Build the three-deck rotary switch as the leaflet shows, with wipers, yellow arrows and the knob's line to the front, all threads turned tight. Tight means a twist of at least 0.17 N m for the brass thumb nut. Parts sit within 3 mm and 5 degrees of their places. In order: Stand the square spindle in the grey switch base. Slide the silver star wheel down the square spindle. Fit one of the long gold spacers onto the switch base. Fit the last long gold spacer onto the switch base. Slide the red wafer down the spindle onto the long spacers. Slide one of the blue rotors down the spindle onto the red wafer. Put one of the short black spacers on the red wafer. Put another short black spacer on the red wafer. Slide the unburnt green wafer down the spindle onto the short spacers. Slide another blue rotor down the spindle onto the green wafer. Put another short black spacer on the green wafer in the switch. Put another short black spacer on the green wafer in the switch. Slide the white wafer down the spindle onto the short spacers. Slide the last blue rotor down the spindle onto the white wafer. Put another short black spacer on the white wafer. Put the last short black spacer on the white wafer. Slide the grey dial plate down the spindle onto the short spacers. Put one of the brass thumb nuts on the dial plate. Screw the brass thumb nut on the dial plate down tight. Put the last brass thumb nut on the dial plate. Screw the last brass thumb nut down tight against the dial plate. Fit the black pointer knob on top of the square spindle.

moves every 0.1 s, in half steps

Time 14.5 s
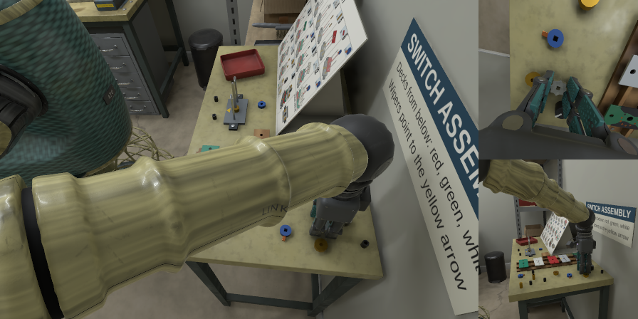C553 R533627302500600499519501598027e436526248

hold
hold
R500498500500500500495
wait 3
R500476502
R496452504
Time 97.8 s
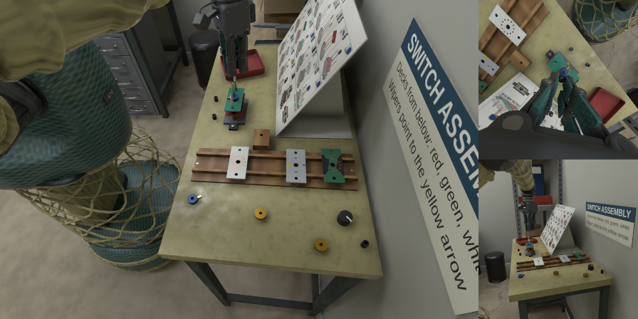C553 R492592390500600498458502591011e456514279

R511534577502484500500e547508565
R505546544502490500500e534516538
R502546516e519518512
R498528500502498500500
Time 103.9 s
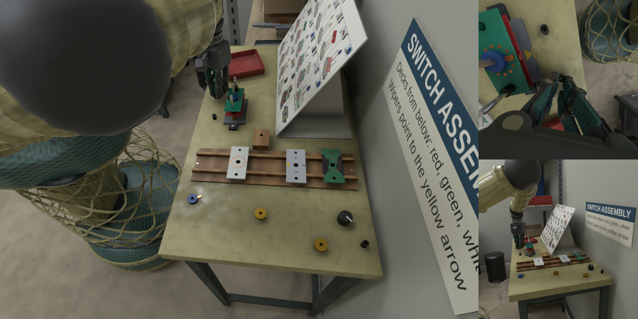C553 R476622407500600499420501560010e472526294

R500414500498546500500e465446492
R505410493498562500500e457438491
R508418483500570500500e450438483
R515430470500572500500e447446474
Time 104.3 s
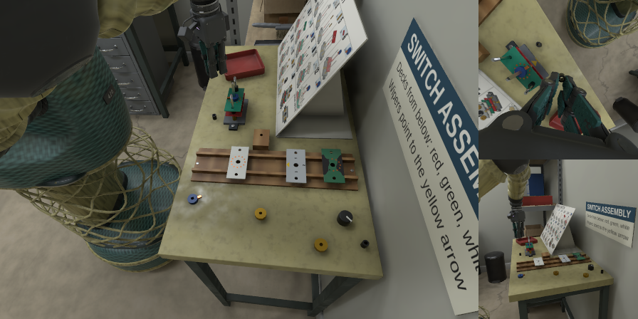C553 R476604405500600499453501588010e462513291

R521444457500574500500e448456467
R528458447500574500500e449466461
R532470440498574500500e451472461
R533480434498574500500e451478461
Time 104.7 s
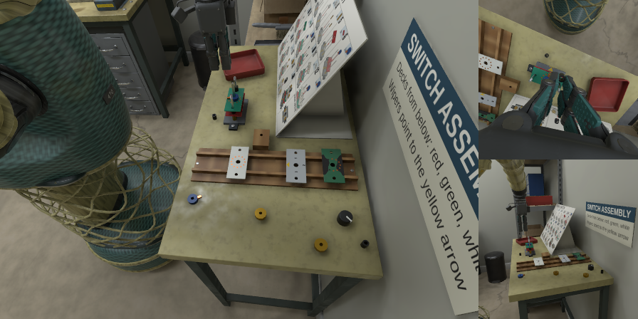C553 R482594394500600499508501600010e451505283

R535492432500574500500e453482461
R535514432500572500500e464490464
R533534436498564498500e477498472
R522540461498544498500e493502489
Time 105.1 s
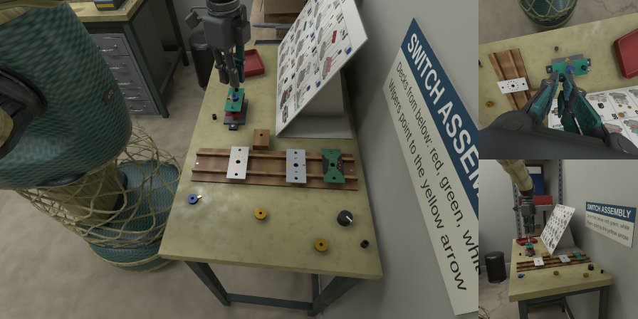C553 R490596379500600499558501581010e443503275

R507536487498524500500
R500524500
R500510502500502498500
hold
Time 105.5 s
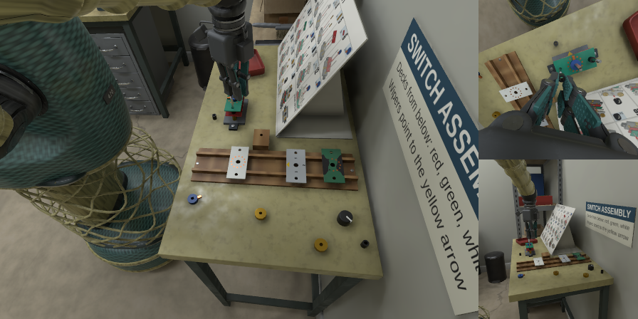C553 R491602377500600499567501574010e444503275

hold
hold
R500504500
R500508500
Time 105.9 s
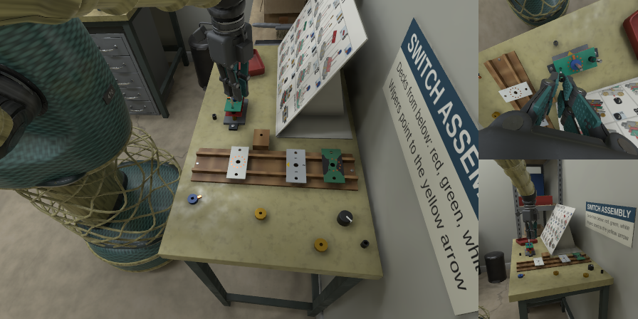C553 R491602377500600499567501574010e444503275

R500510500
R500508500
R500510500
R500512500
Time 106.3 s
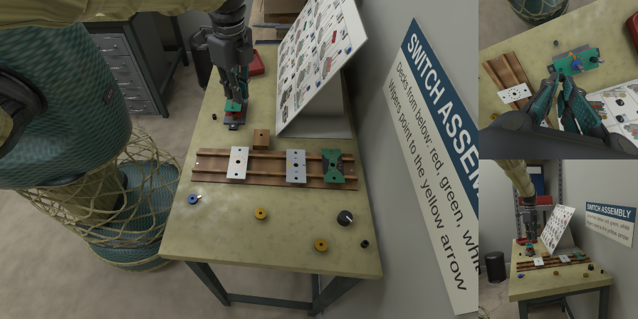C553 R491604377500600499567501574010e444504275

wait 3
R500500502
hold
R500500502
R500500502
hold
hold
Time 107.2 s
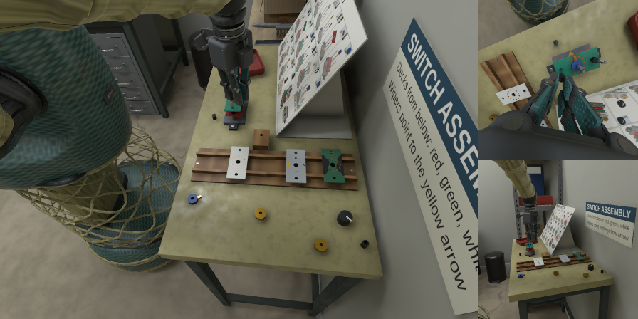C553 R491605377500600499567501574010e445504276

R500520502e512512501
R500542502e521518504
R500548502e521518506
R500538502500500500507
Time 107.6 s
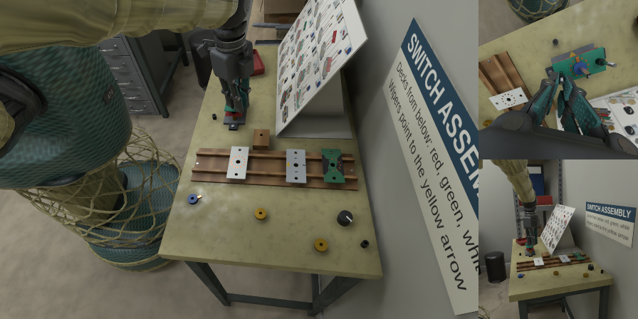C553 R491612377500600499567501574010e448507276

R500522502
hold
hold
hold
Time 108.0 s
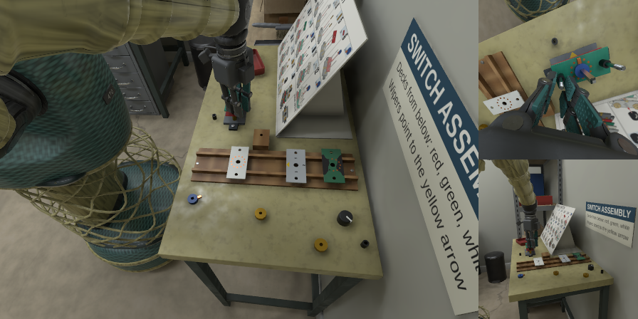C553 R491615377500600499567501574018e449508277

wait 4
R500498500
hold
hold
R500500500
hold
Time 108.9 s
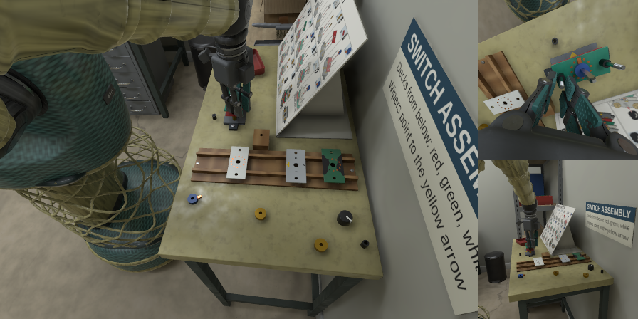C553 R491615377500600499567501574018e449508277

R500496500
R500476500
R500454498500500500540e481488492
R497430492500496500540e470486481
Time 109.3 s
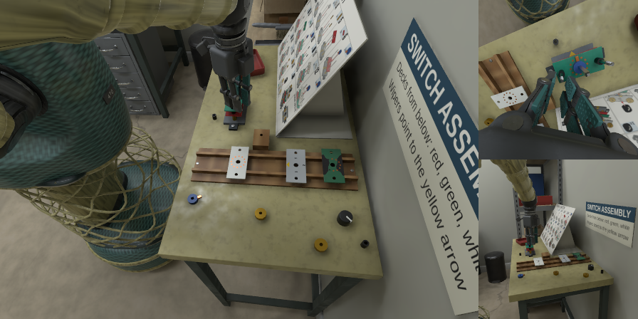C553 R491608377500600499567501575027e447506276

R500424478500490500540e462488470
R499462452500478500540e466512449
R498508430500468500540e473536435
R500534424500464502540e479548434
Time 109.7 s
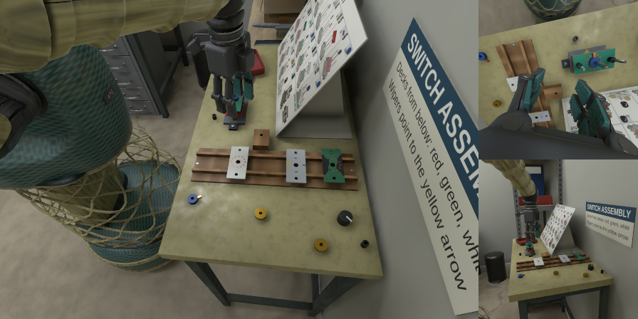C553 R490602365500600499552501586058e439508265

R500538430498464502540e481548440
R497538438498464500540e480546446
R497538438500464500540e478546446
R501544434500464500530e476548446
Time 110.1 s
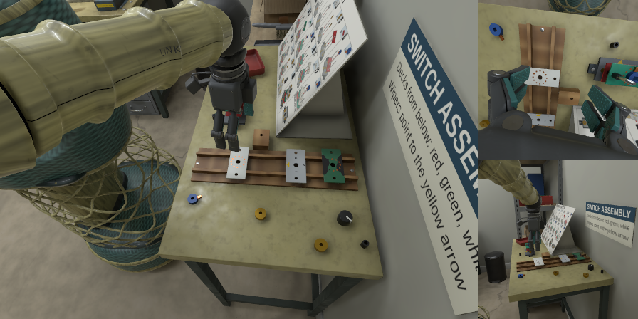C553 R490611350500600499526501597104e434519252

R499550434498466500500e476550450
R499550454498476500500e486540465
R499540476500486498500e496524482
R499524492e501512494
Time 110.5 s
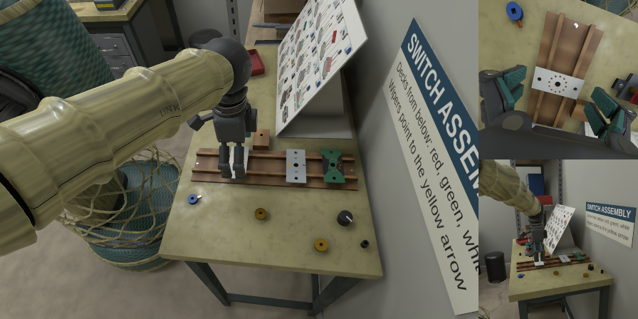C553 R490620342500600499510501599108e431528244

hold
hold
hold
R500514502
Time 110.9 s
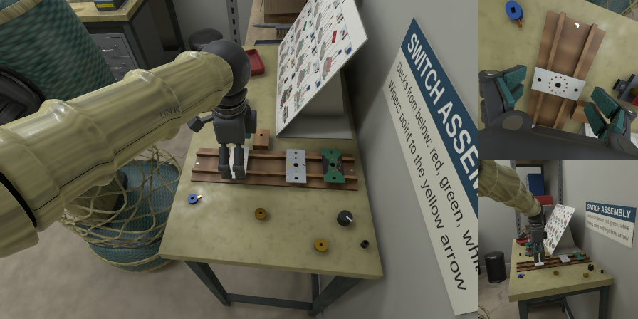C553 R490621341500600499510501600108e431528243

R500526502
R500528500
R500524500500502500500
R498514502
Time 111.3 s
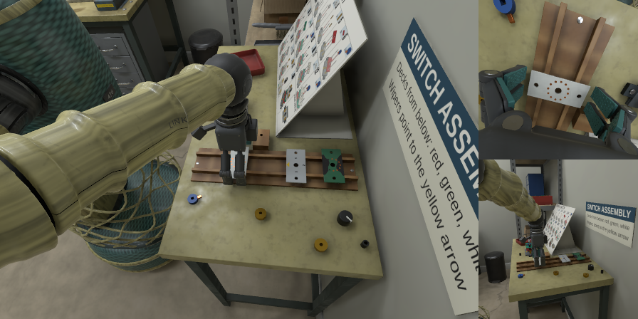C553 R490627341500600499511501599108e433530244

hold
R500500500
R500500500500500500482
hold
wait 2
